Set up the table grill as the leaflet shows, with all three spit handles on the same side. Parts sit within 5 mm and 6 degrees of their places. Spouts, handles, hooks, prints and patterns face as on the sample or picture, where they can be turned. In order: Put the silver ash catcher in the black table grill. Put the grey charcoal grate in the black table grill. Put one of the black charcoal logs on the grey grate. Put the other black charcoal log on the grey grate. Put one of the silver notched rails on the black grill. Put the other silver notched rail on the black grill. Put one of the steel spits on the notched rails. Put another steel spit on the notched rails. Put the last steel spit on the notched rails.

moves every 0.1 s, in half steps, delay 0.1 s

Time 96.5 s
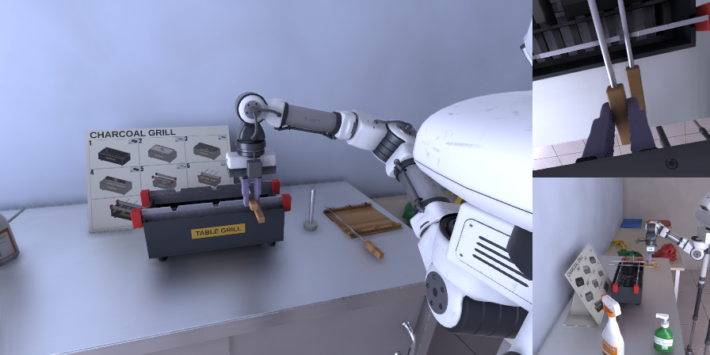C521 R488577398499600499597501525016e576540409

R424510489
R447512492
R473508497
hold
hold
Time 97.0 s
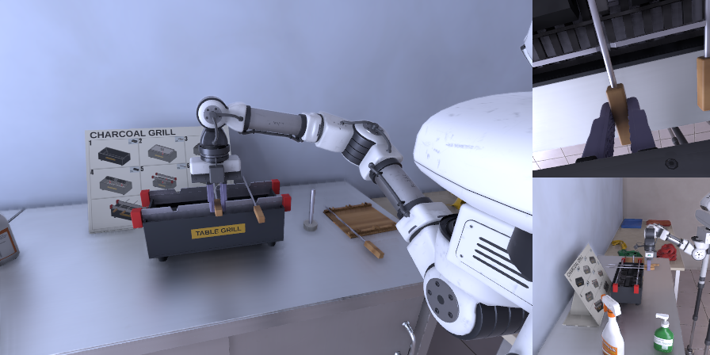C521 R471580395499600499597501524016e559540406

hold
R500512500501500494500
R499524498501500492500
R499528498
R502526499
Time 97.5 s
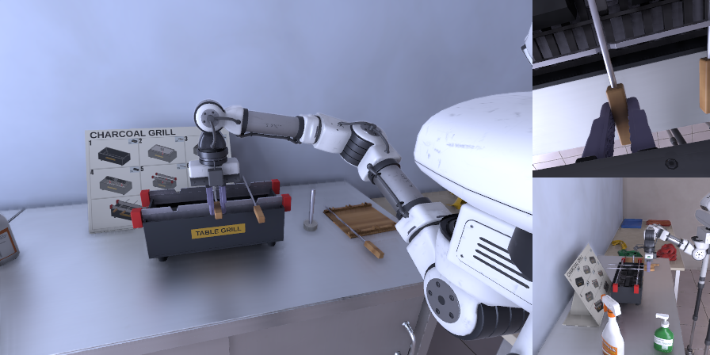C521 R470582395502600499597498524016e558541406

R503520500
R500516500502500499500
R496510501
R494504499
hold
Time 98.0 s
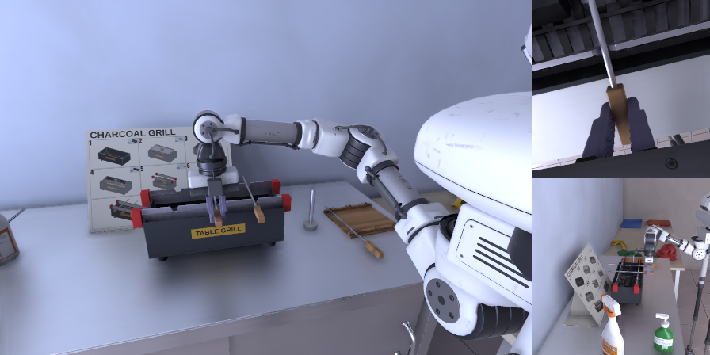C521 R470587395503600501597497523016e557542407

hold
R499502498497498500513
hold
hold
hold
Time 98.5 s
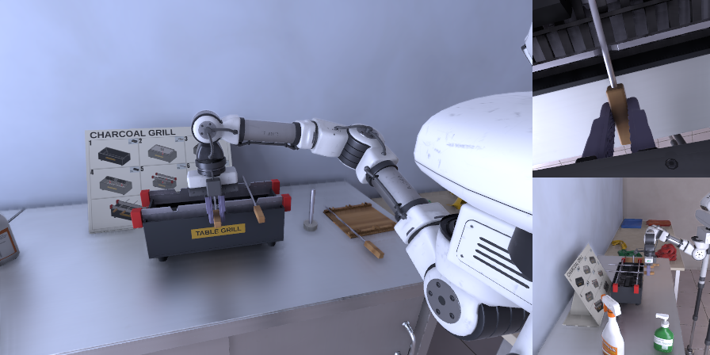C521 R470587395503600500597497523016e557542407

hold
hold
R500500500500500500500
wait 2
R498474501500500503509
R500446500499500506500
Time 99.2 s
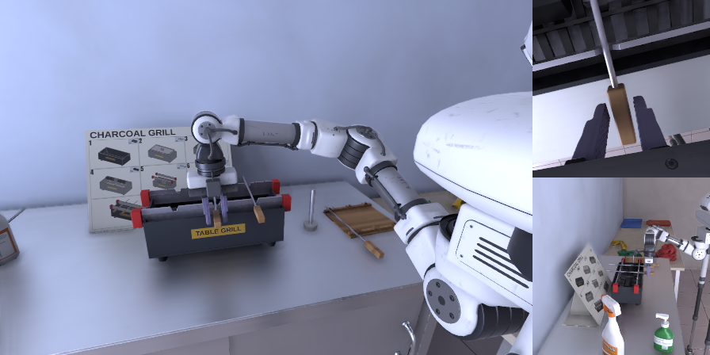C521 R470587395503600500597497523029e557543407

R511428502498500511500
R528426504500500513500
R559444509499500508500
R583466511499498506500e586496511
R600494513498498501500
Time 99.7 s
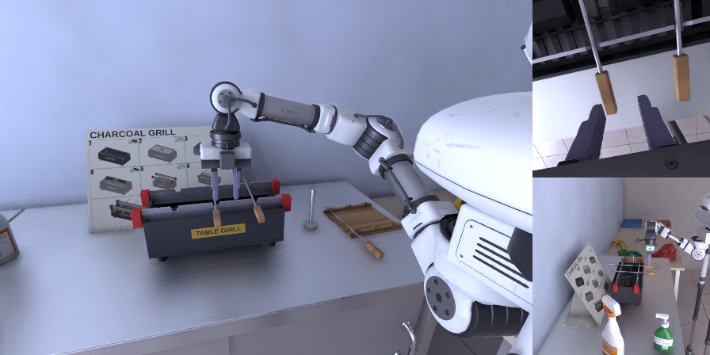C521 R478571396495600499597505524038e566537406

R605512514500498497500
R605524514501498494500
R604528513501498494500
R604532513500498493500
R604534513500498493500e591532495
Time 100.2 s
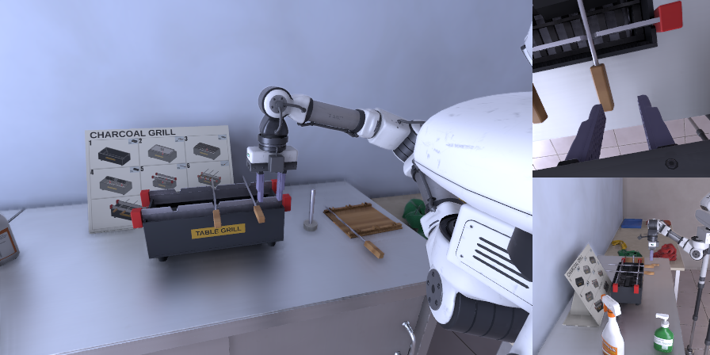C521 R505575400496600500597503525038e592540408

R604534513501498494500e592536489
R602534514501498494500e592536484
R602532514e594530472
R601532512499498498500e603514454
R601534512500498500500e603514444
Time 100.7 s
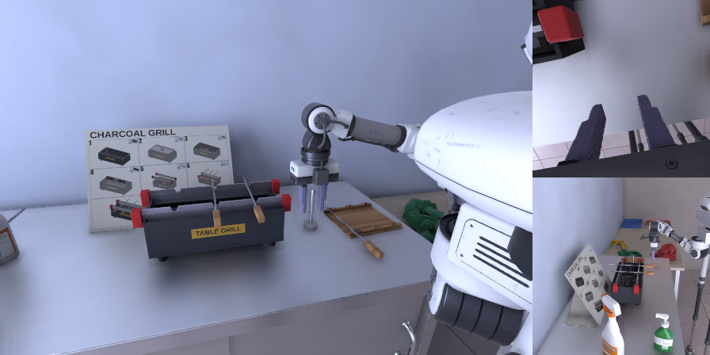C521 R532584403500600500596499527038e617549404

R603534511500498500500e600512433
R601534512500498500500e595512427
R600536513500498500500e587520426
R597542513500498500500e579514419
R591550512500498500500e570520420
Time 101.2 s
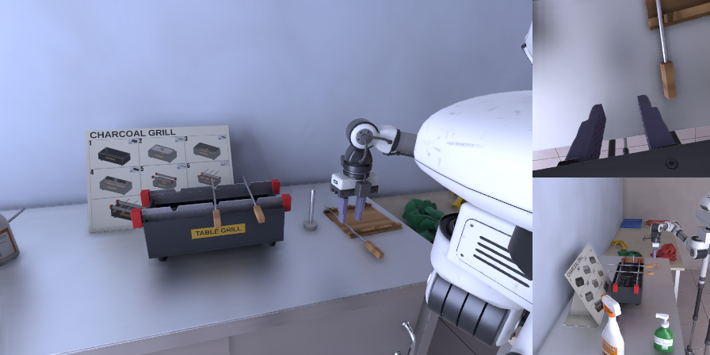C521 R559593407500600501596500529038e643553386

R582558509500498500500
R568562507
R545558507
R522546503
R507526500
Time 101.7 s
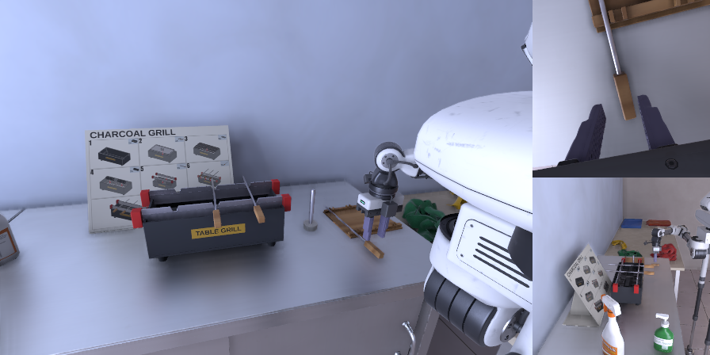C521 R577608409499600501595500530038e657562370

hold
hold
hold
hold
R500516503500498500500
R500530503
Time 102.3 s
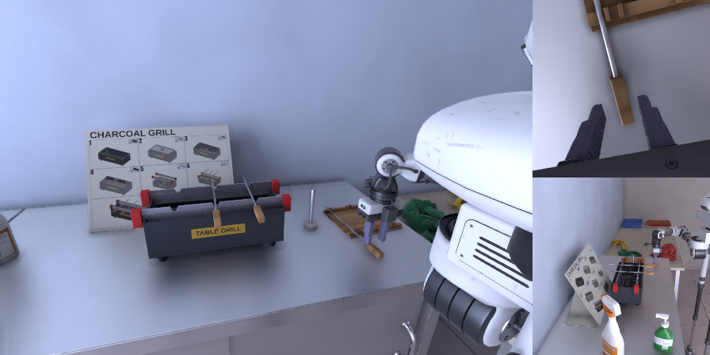C521 R577611409500600501595500530038e658564369

R501532502
R500526500
R500520500
R500516500
R500510500
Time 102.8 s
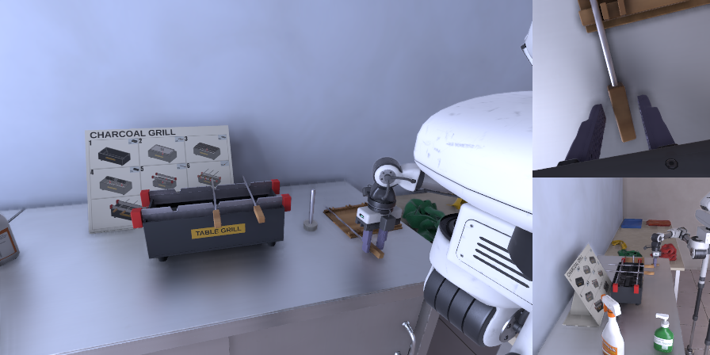C521 R577618409500600501595500531038e659567370

hold
hold
R500500500500500500462
hold
hold
hold
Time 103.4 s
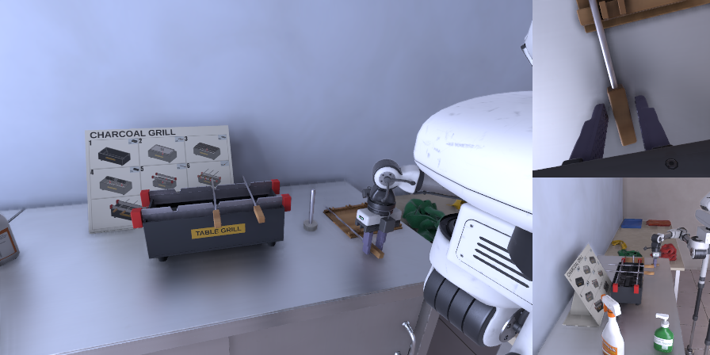C521 R577619409500600501595500531025e659568370

hold
hold
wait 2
R500478500
R499454498
R494426499
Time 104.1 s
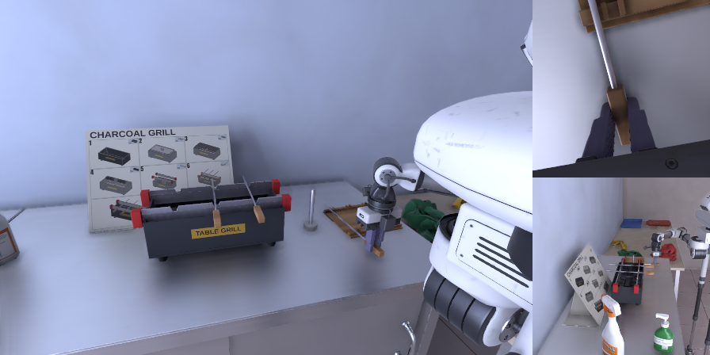C521 R577616409500600501595500531015e659567370

R486408498
R475398496
R464400495e467446527
R445408493500502500500
R431420491
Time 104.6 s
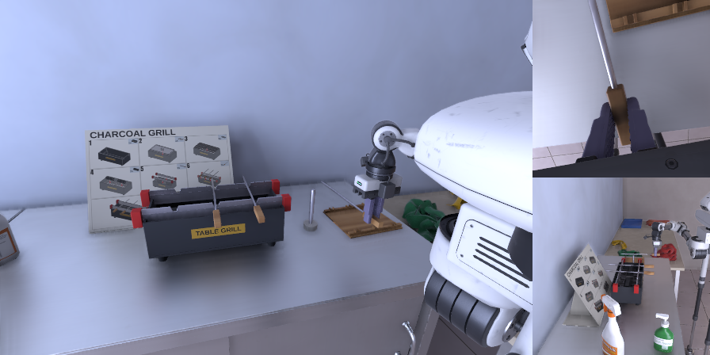C521 R571591408500600501595500531015e654554373

R416436488
R405454486500502500500
R395474486e421452554
R392488485501502502500e415486570
R391496484e409498572
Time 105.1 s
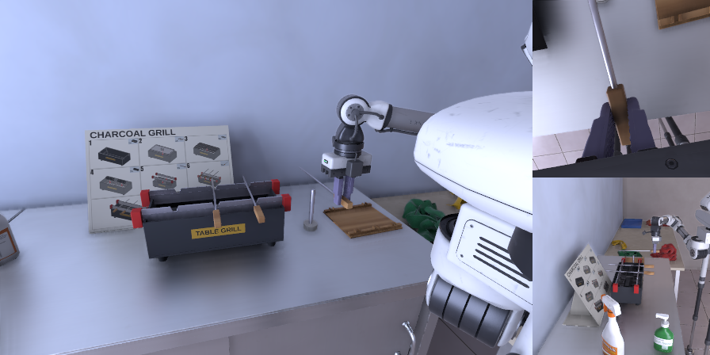C521 R546578404500600500596500529015e636539385

R389498485500502503500e402510573
R389498485e397500559
R391498484e393506554
R391498484501502502500e390508547
R391500484e389500532
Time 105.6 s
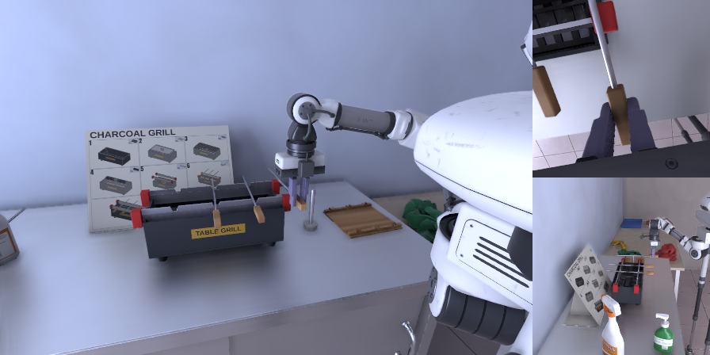C521 R517578400499600500596501528015e609539403

R391500484e395488516
R391496484501502502500e389502515
R391496484e385518516
R389500485e386514505
R391500484501502502500
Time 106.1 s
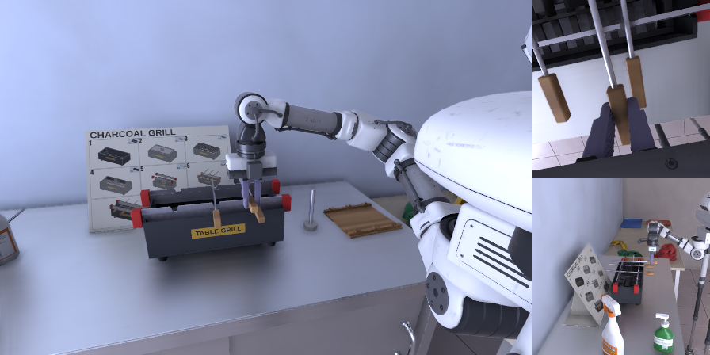C521 R489577396499600500597501526015e579540409

R391498484
R391498484501502502500
R392500485
R395504486500502500500
R400506487
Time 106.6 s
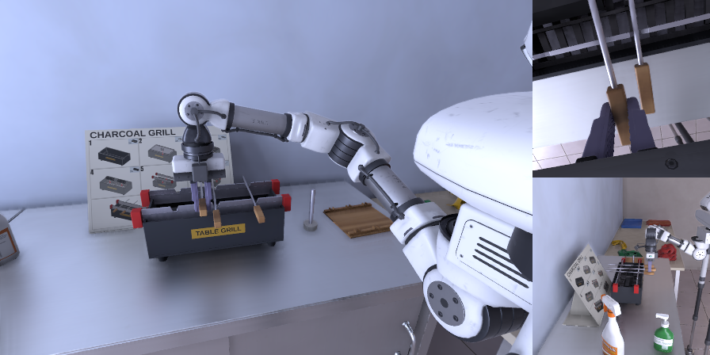C521 R460577391499600499597501525015e550540403

R423510490
R448512494
R474510499
hold
hold
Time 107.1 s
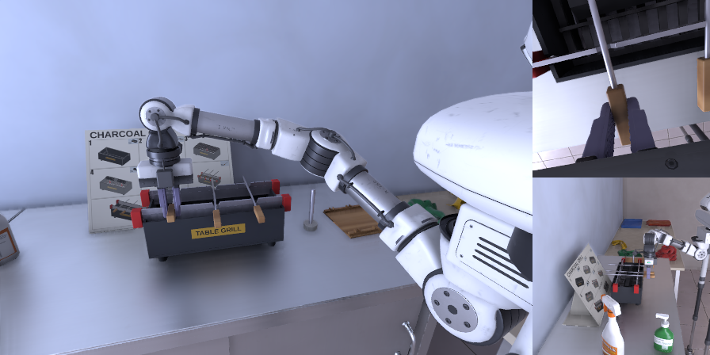C521 R445580389499600499597501524015e533543396

R501498502
R500500500
R500510500500502497500
R497522500500502493500
R497528500501500494500
R500526500
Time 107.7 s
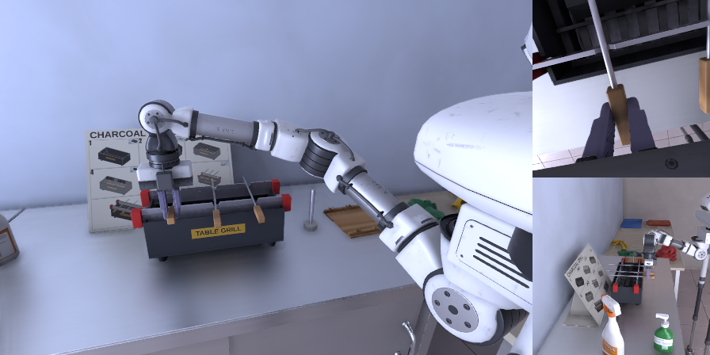C521 R445582389501600499597499523015e532544395

R501520502
R501516502
R497510500
R494504499
hold
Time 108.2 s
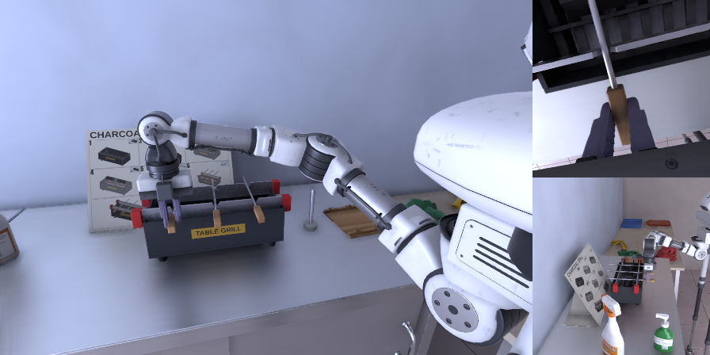C521 R444587389502600500597498523015e532546396

hold
R499502498497498500500
hold
R499502498499498498513
hold
R499502498497498500500
hold
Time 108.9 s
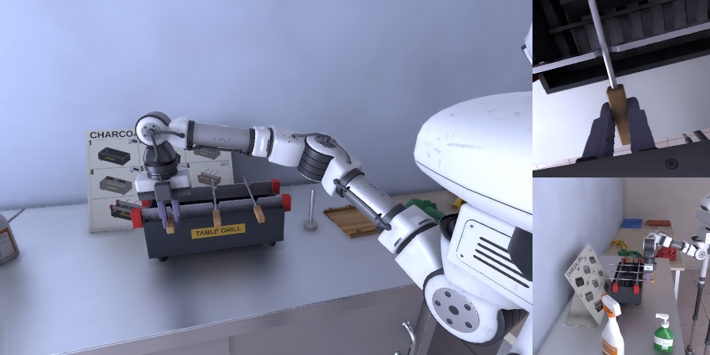C521 R444587389503600501597497522015e531546396

hold
hold
hold
hold
R504480499
R509458496502500499540
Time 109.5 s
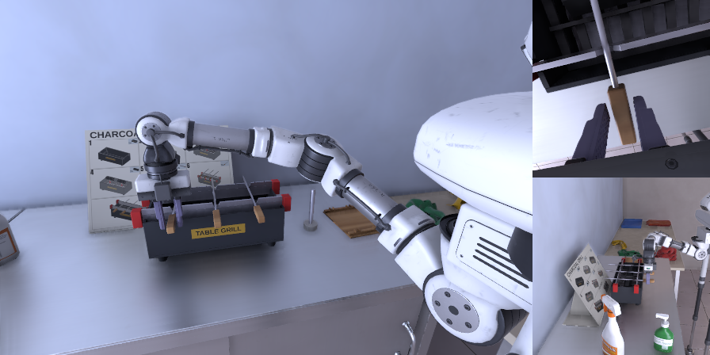C521 R444587389503600499597498523028e531546396

R524438489500500500540
R540430480501500502540
R555430477500500500540
R560438473499498498527
R549454479
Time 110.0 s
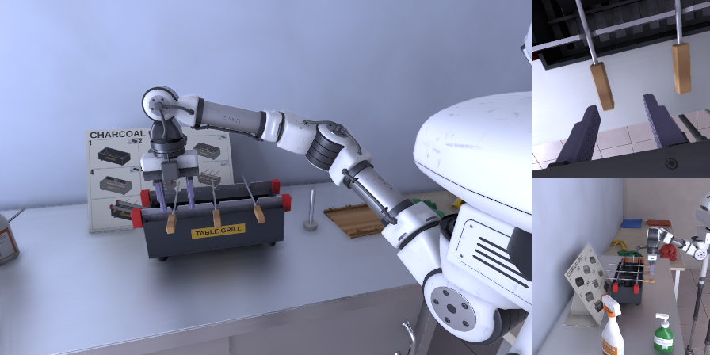C521 R452572385502600500597498523057e537538396

R535468484
R518482491
hold
R500500500
hold
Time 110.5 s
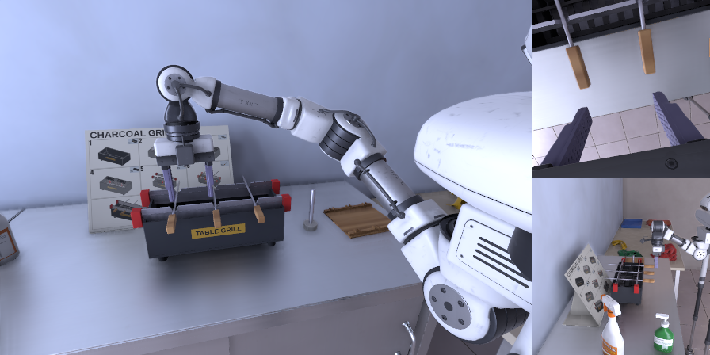C521 R460565381503600500597497524070e543534396

hold
hold
hold
hold
hold
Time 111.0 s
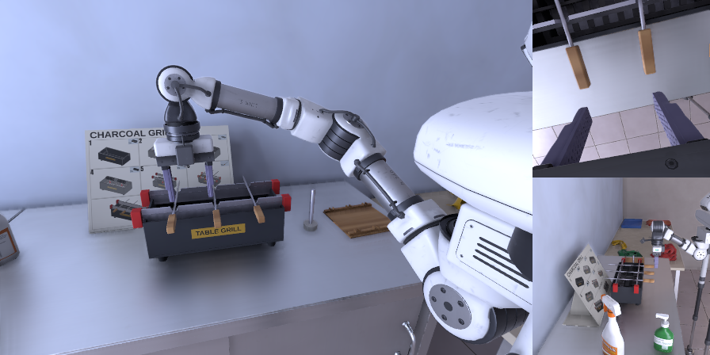C521 R460565381503600499597497524070e543534396

hold
hold
hold
hold
hold
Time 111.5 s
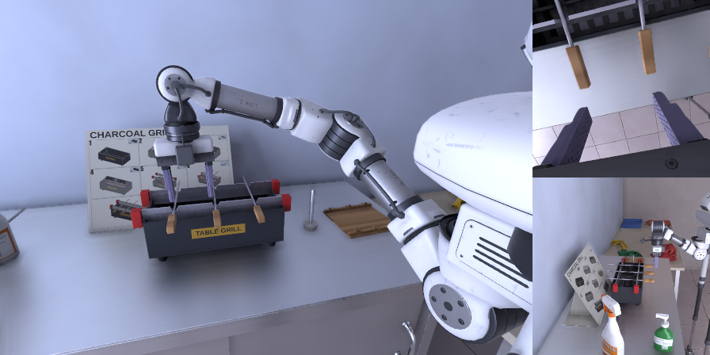C521 R460565381503600499597497524070e543534396

done
